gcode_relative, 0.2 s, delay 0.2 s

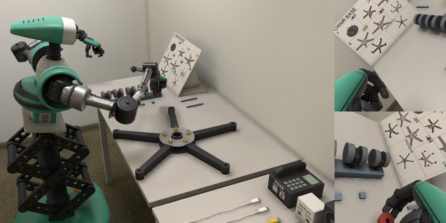R 578 -11 95, 1 2 -100, 65 76 2, 22, tips 15 28 124, 24 65 126, 7 65 125, -10 43 56, -22 42 51. L 353 467 181, 2 0 -100, -97 26 -2, 21, tips 17 -22 107, 17 -72 108, 7 -44 75, -9 -40 66, -22 -39 60. Base. Camera -29 -1774 954, 31 83 -46, 93 -37 -3

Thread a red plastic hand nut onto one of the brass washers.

T1 G91 G1 X0.3 Y-0.3 Z-0.2 A0.0 B0.0 C0.0 S7.4
T2 G91 G1 X0.4 Y-0.4 Z0.1
M100 (base) 8.9 -13.5 0.0
